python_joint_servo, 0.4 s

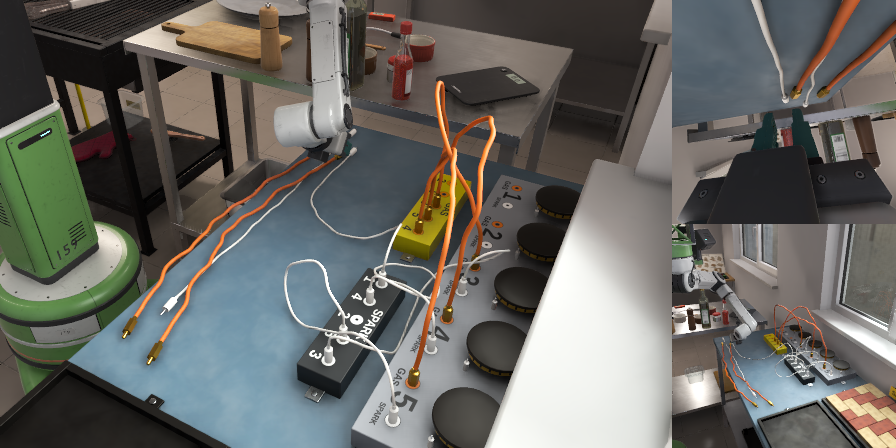R joints -59 80 138 102 -40 -95 22, 623 279 55, -2 79 -62, -100 -2 0, 22. Torso joints 591. Base. Camera 1152 -726 721, -37 70 -61, 88 48 1
arm.servo_j([-1.033, 1.392, 2.410, 1.781, -0.693, -1.651, 0.387])
arm.gripper.move(0.022)
torso.move(0.591)
base.move(0.000, 0.000, 0.000)

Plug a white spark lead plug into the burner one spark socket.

arm.servo_j([-1.052, 1.298, 2.401, 1.696, -0.607, -1.640, 0.434])
